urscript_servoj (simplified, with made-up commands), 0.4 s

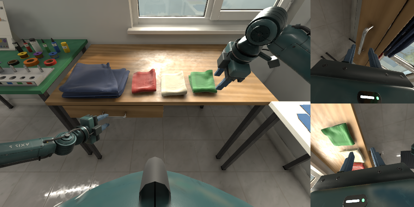R joints 70 49 -54 107 70 -98 -36, 511 -232 939, 35 6 -94, -93 10 -34, 50. L joints 52 63 -98 106 -35 -27 30, 504 238 708, 82 -34 -46, 49 0 87, 39. Torso joints 300. Base. Head 0 46. Camera 110 0 1229, 70 0 -72, 0 -100 0
right: servoj([1.2304, 0.8544, -0.9343, 1.8754, 1.2133, -1.7176, -0.6228])
right: rq_move(139)
left: servoj([0.9157, 1.1020, -1.7029, 1.8465, -0.6063, -0.4689, 0.5198])
left: rq_move(165)
set_torso([0.300])
set_base([0.000, 0.000, 0.0000])
set_head([-0.0015, 0.7986])

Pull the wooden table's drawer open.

left: servoj([0.9168, 1.0915, -1.7043, 1.8358, -0.6012, -0.4715, 0.5154])
left: rq_move(175)
set_base([0.000, 0.000, -0.0001])
